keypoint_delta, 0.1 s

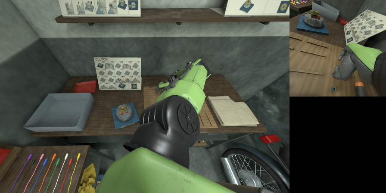R 146 667 553, -5 99 -14, -96 -1 27, 12, tips 17 28 106, 18 66 108, 6 44 74, -10 40 66. Base. Head -66 52. Camera 730, 0 79 61, 100 0 0

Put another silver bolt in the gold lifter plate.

R543504509498500492493501505t500500500i500500500m500500500r500500500 B500500500
